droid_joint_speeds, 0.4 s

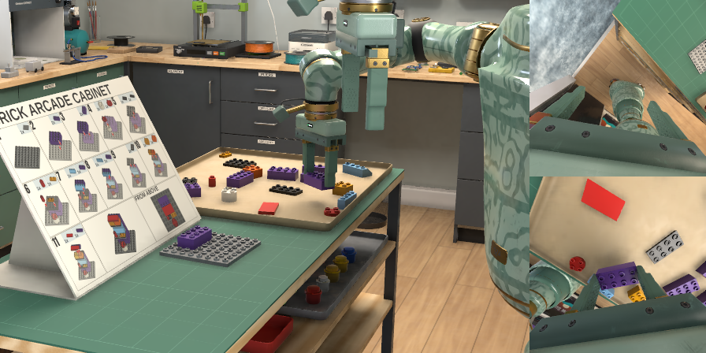R joints 111 89 -113 124 -125 97 -17, 360 -412 57, 0 0 -100, 39 -92 -1, 62. L joints 142 44 -110 104 160 -116 94, 446 216 306, 0 0 -100, 0 -100 0, 110. Torso joints 289. Base. Camera 725 1259 499, -15 -96 -25, -99 15 1

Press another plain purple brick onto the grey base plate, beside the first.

[0.01, -0.20, 0.07, 0.03, 0.03, 0.07, 0.35, 0.52, 0.00, 0.00, 0.00, 0.00, 0.00, 0.00, 0.00, 0.00, 0.000, 0.000, 0.000, 0.000]
